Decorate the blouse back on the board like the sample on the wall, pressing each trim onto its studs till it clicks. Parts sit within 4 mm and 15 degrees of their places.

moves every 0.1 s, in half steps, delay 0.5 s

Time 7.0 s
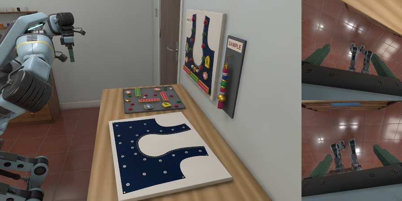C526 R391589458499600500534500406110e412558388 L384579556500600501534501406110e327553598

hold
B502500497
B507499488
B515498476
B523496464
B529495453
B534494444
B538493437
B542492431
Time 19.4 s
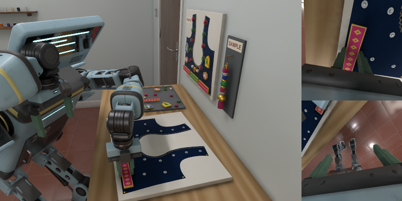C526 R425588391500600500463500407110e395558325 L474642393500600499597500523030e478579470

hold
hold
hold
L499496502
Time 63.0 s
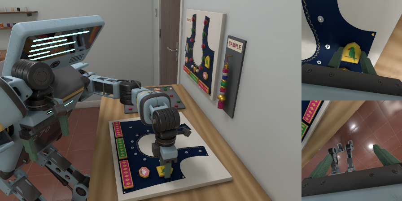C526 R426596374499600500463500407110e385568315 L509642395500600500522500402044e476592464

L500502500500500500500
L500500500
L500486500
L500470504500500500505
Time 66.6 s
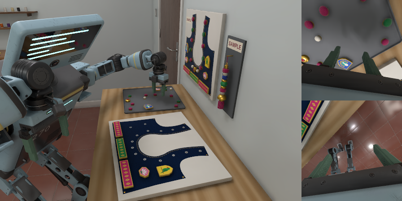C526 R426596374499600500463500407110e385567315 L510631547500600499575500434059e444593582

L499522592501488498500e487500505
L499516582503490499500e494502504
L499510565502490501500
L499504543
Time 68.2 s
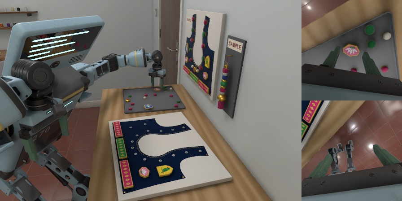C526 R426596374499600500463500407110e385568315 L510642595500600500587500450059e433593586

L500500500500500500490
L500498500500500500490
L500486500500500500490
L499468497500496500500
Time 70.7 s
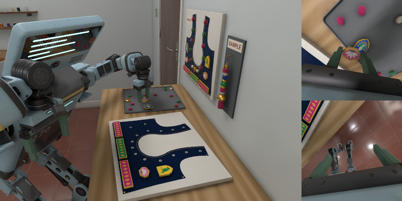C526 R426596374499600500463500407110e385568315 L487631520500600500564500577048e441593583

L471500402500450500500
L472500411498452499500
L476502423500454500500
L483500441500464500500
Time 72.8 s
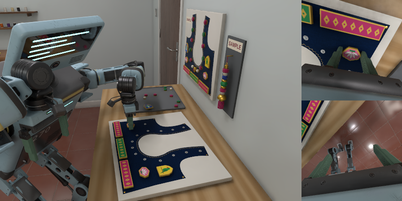C526 R426596374499600500463500407110e385568316 L471641471500600500477500597048e478594548

L502492501
hold
L502492501
hold
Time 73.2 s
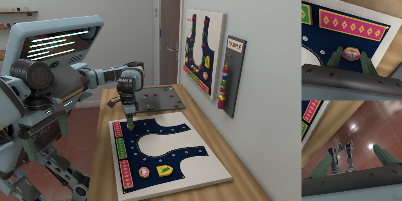C526 R425596374500600500463500407110e385568316 L471642471501600500477500597048e478594548

L502492501500500500511
hold
hold
hold
L500498500
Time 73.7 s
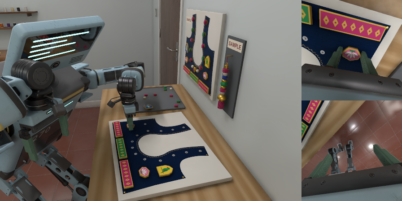C526 R426596374499600500463500407110e385568316 L471642471500600500477500597048e478595548

L500484500
L500470504500502500497
L508462523500518500500
L516464545502534501500
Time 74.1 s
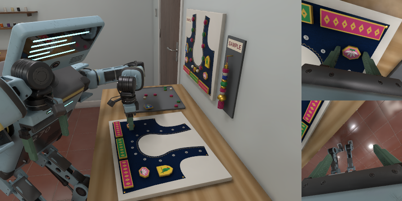C526 R426596374499600500463500407110e385568316 L472641471500600500477500597059e478594548

L525476571499546502500
L533488587499556502500e440502581
L533496594500558500500e434500576
L533498594501558498500
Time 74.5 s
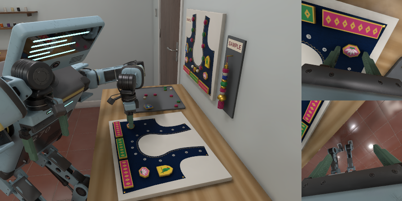C526 R426596374499600500463500407110e385568316 L472636472500600500479500598056e477592550

L535504594500560500500
L535510593500560500500
L533518592501558498500
L532522589501558498500
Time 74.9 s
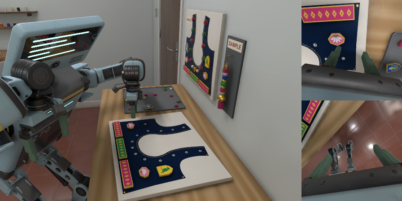C526 R426596374499600500463500407110e385568316 L478632488500600499516501599056e465592566

L529520581500556500500
L527518572500554500500
L520510556503542499500
L513504538503530499500
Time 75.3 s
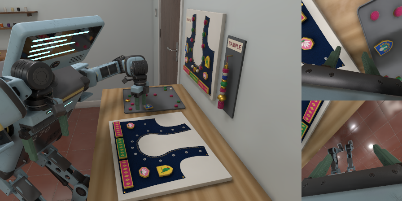C526 R426596374499600500463500407110e385568315 L485632507500600499553501585056e453593576

L508502518500516500500
hold
hold
hold
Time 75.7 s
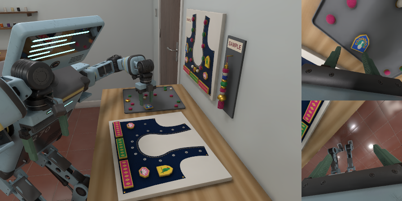C526 R426596374499600500463500407110e385568315 L492637525500600499583501556056e442594583

hold
L498516499
L496532500
L496536500
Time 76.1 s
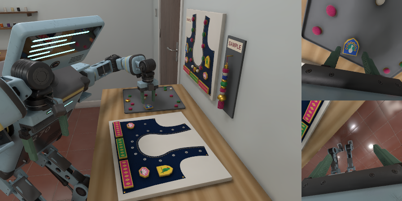C526 R426596374499600500463500407110e385568315 L494638530500600500590500544056e439593584

L498530499
L500522500
L499512502501500498460
L500504500500500500460
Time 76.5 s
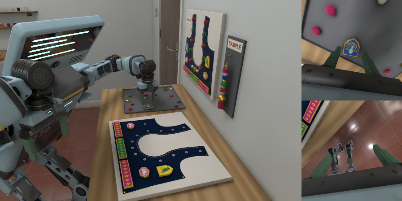C526 R426596374499600500463500407110e385568316 L493640530500600500590500544056e439594584

L500500500500500500460
L500500500500500500490
L500498500500500500490
L500484500500500500490
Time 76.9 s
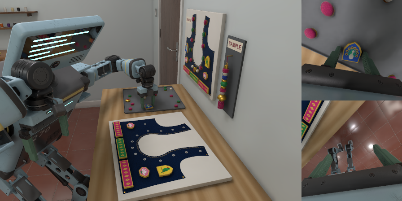C526 R426596374499600500463500407110e385568316 L493646530500600500590500544049e438594584

L501468498500504500500
L499456493500520500500
L501450483500538500500
L501454461500554500500
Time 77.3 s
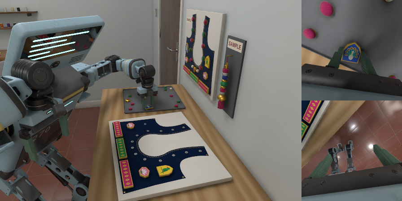C526 R426596374499600500463500407110e385568316 L493646530500600500590500544044e438594584

L501464444500562500500
L502476432500566500500
L504486428500566500500e557496467
L503494425500566500500e557492463
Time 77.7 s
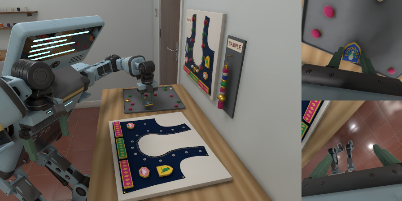C526 R426596374499600500463500407110e385568316 L493638529500600500594500534044e439593584

L503500425500564500500
L501502425499564502500
L501500425499566502500
L502500427500566500500
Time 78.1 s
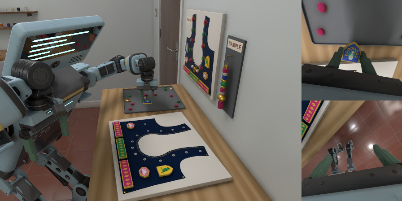C526 R426596374499600500463500407110e385568316 L493632516500600500599500486044e448594579

L503500425498566499500
L502500432498562499500e541494448
L503500441500558500500
L501498455500546500500
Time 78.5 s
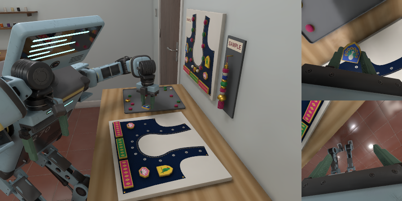C526 R426596374499600500463500407110e385568316 L493631500500600500580500440044e461593569

L500502470500532500500
L500500485498518499500
hold
hold
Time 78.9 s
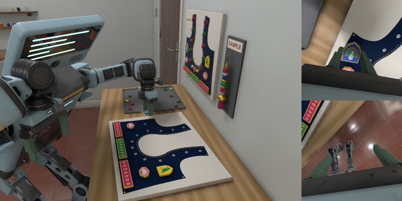C526 R426596374499600500463500407110e385567316 L494631484500600500542500409044e471593558

hold
L490506498
L480514496
L479528498
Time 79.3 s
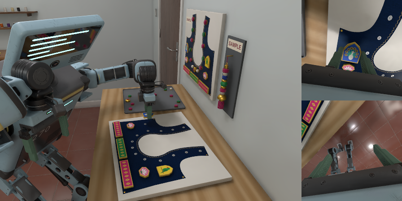C526 R426596374499600500463500407110e385567315 L494631478500600500522500403044e476593552

L486538498
L494536500
L497528501
L500522500
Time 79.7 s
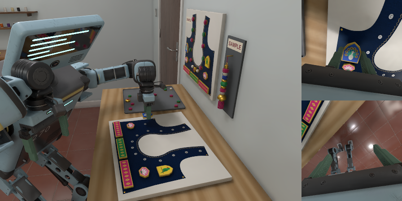C526 R426596374499600500463500407110e385567315 L492633478500600500523500403044e475594552

L502518501
L500520500
L500528500
L500532500502500501500
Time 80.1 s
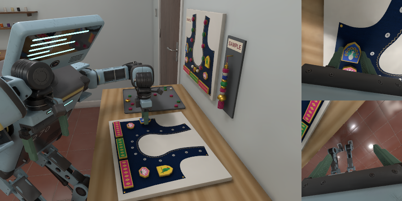C526 R426596374499600500463500407110e385567315 L490639478500600499523500403044e475596553

L500528500
L500514500
L500500500
L500496500
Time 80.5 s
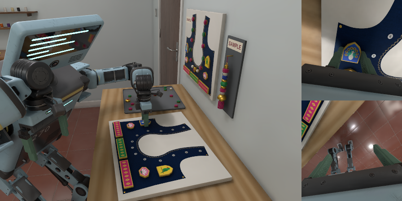C526 R425596374500600500463500407110e385567315 L490642478500600499523499403044e474598553

hold
hold
hold
L500496500500500500510
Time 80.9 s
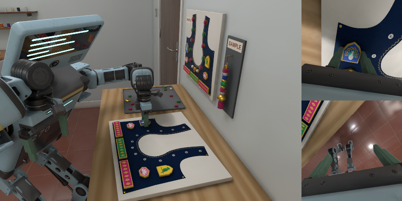C526 R426596374499600500463500407110e385568315 L490642478500600500523500403044e475598553

Le501490498
hold
hold
L500498500
L500484500
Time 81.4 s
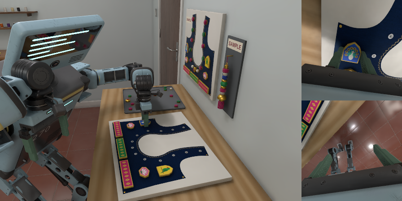C526 R426596374499600500463500407110e385567315 L490642478500600500523500403044e475598553

L498470504499498502478
L489462521500490504500
L478460543500482506500
L468472567496476509500
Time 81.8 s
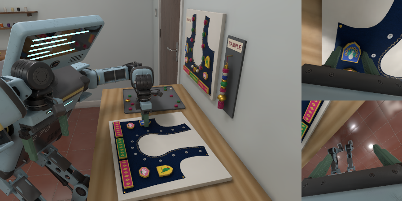C526 R426596374499600500463500407110e385568315 L490641478500600500523500403054e475597553

L460486585495470511500
L456496590495468511500
L457502588494470510500
L458512591494468510500
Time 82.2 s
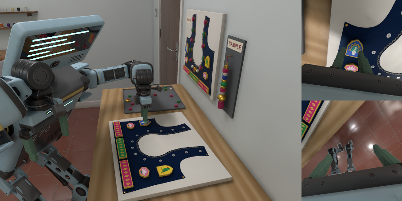C526 R426596374499600500463500407110e385568315 L488634481498600500528500404032e474595555

L460522587494468510500
L463526580494470510500
L467522569494474508500e404496538
L474514552495478507500e425504525
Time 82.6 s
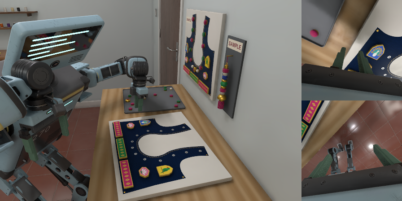C526 R426596374499600500463500407110e385568315 L480632499491599495549500413032e460594570

L483506536497484503500e446504515
L492502518499492502500e474496506
L498502506e496496500
hold
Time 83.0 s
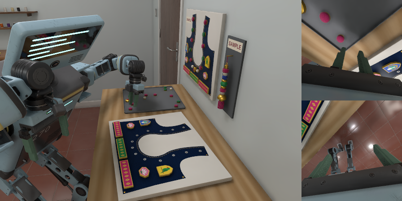C526 R426596374499600500463500407110e385568315 L470637520486598486569500428032e430592587

hold
L499514502
L497528503
L497534503
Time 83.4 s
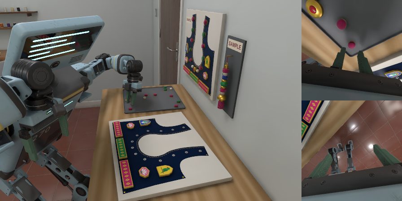C526 R426596374499600500463500407110e385568316 L468638524485597483575500434032e423592589

L500532500
L502522501
L500510500
hold
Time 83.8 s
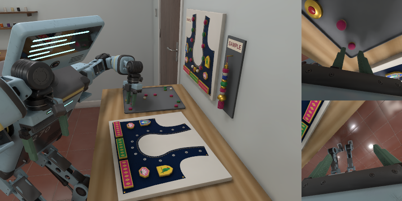C526 R426596374499600500463500407110e385568316 L468640525485597483575500434032e423592589

hold
L500500500500500500467
hold
hold
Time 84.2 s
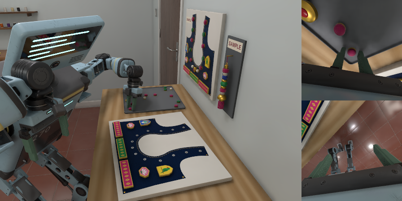C526 R426596374499600500463500407110e385568315 L467645525485597483575500433032e422592590

hold
L500498500
L500484500
L503468497500498500500
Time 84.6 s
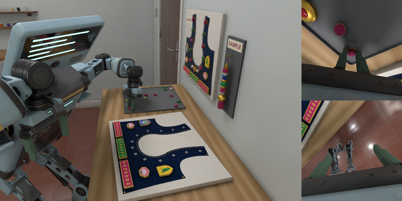C526 R426596374499600500463500407110e385568315 L467646525485597483575500433021e422592590

L510450487500490500500
L520438472500482500500
L541448448500474500500
L558468427499470502500
L567486417499468502500
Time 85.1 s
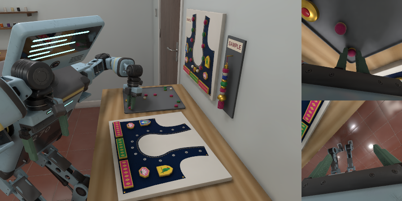C526 R426596374499600500463500407110e385568315 L467643525485597483575500434021e422592590

L570496414500466500500
L568500414499466497500
L571500412499466497500e585502440
L571500412501468498500e582496432
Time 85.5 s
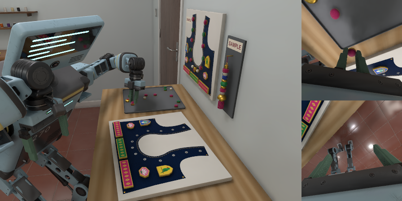C526 R426596374499600500463500407110e385568316 L474632516488598481584500446021e431592587

L570500414501468498500
L567500415500466500500
L569500416500466500500
L570502414499468497500
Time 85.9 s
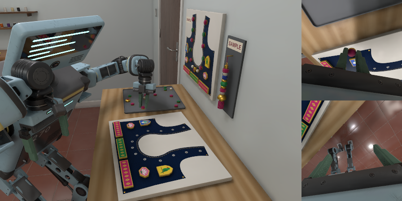C526 R426596374499600500463500407110e385568316 L491631495493597478596501472021e458594572

L570502414499468497500
L570500414501466498500
L569500416501466498500e538488408
L569500416499466497500e533486403
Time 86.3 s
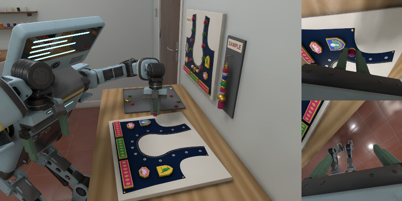C526 R426596374499600500463500407110e385568316 L506631476498598478600501497021e473594555

L569500416499468497500e526488400
L569500416501468498500
L570500419501468498500
L564502425499468497500
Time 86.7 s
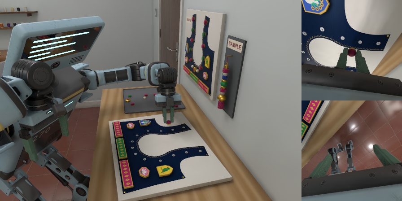C526 R426596374499600500463500407110e385568316 L519631459503598478598501519021e482594540

L556500432499470497500
L544498451501476498500
L531498467501484498500
L517500485499492497500
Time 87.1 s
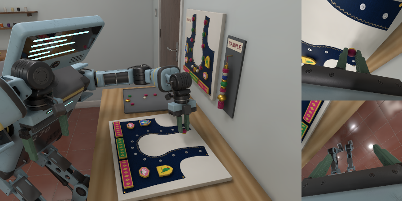C526 R426596374499600500463500407110e385568316 L534631440509598480590501543021e488591517

hold
L503500503
hold
hold
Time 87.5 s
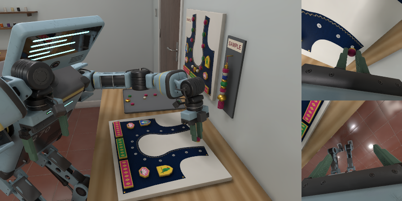C526 R426596374499600500463500407110e385568316 L545631426513598482580500560021e487589494

L504526495
L508548492
L506548496
L503530499
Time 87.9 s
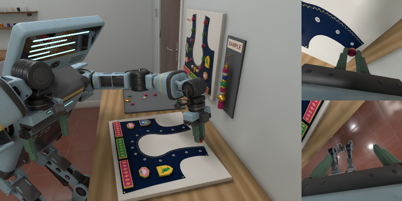C526 R426596374499600500463500407110e385568316 L547631425514597482579500562021e486588490

L500520500
L500518500
L501522498
L503526499
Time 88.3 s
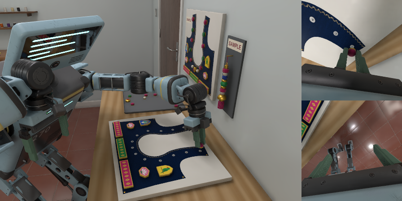C526 R426596374499600500463500407110e385568315 L548638424514597482579500562021e486592489

L503530499
L503528499
L502514501
L502500501
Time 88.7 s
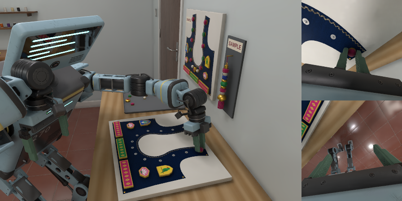C526 R426596374500600500463500407110e385568316 L547642424514597482579500562021e486594489

L502496501
hold
hold
L502494501
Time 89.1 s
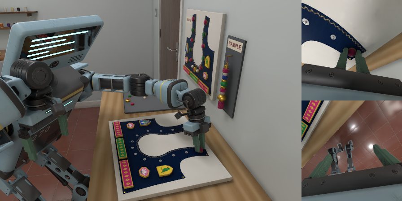C526 R425596375500600500463500407110e385568315 L547642424514597481579500562021e486594489

hold
hold
L502492501500498500511
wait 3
L498494499
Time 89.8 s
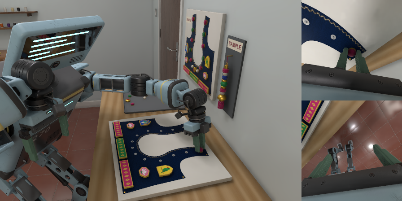C526 R426596374499600500463500407110e385568316 L547642424514597482579500561021e486594489

L498478499
L498464514500502500500
L495460537502504501500
L492470566504506502500
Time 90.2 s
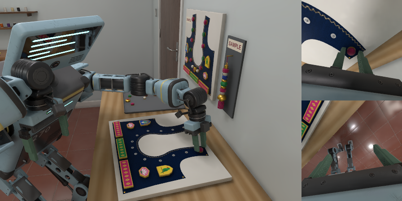C526 R426596374499600500463500407110e385568316 L548641424514597482578500562032e486593489

L489482589503508503500
L486494602503508503500
L485500604503508503500
L485500604503508503500
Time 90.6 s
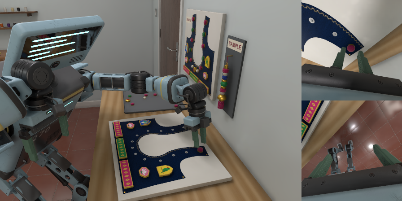C526 R426596374499600500463500407110e385568315 L547634428513598483579500561032e487590493

L487500605503508503500
L488500603503510503500
L486502602503510503500
L486502602503508503500
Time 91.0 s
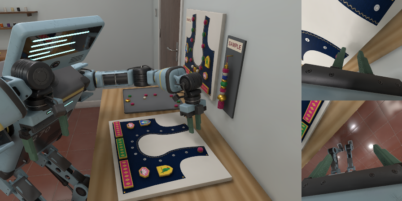C526 R426596374499600500463500407110e385568315 L545631446512598484582500557032e488590509

L487500605504508502500
L486500602504508502500e466498571
L485500604503508503500e464496567
L485500604503508503500e464498561
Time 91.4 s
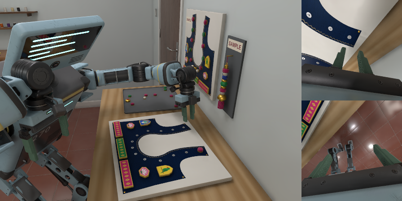C526 R426596374499600500463500407110e385568315 L542631469509599485586500551032e485592530

L487502605504508502500
L488500603504508502500
L486500602504508502500
L486500602504510502500
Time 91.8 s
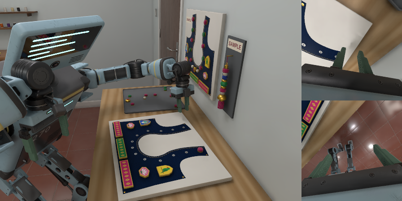C526 R426596374499600500463500407110e385568315 L539631492507599487589500545032e478592547

L485500604504510502500
L486500602504508502500
L486500602504508502500
L486502602504508502500
